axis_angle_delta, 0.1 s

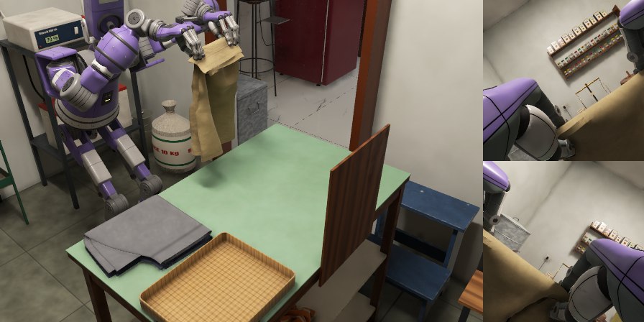R 659 -35 1271, 65 15 -74, 73 17 67, 6, tips 16 29 125, 21 51 126, 2 50 127, -13 48 122. L 654 110 1270, 66 -8 -75, -74 9 -67, 3, tips 14 -32 125, 21 -51 126, 2 -51 127, -12 -47 122. Base. Camera 1660 -990 1766, -56 63 -54, 76 65 -2

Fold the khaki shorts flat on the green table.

right position: 0.0 -0.1 0.2; rotation: 0.48 -0.84 -0.25 0.3; gripper: 0.0; thumb: 0.4 4.1 -1.9; index: -0.2 -2.3 -1.2; middle: 0.4 -1.3 -0.7; ring: 0.0 0.0 -0.1
left position: 0.0 0.2 0.1; rotation: -0.39 -0.52 0.76 0.1; gripper: 0.0; thumb: 0.5 -3.8 -1.8; index: -0.4 2.4 -1.2; middle: 0.2 1.4 -0.8; ring: 0.0 0.0 0.0
base: 0.0 0.0 0.0
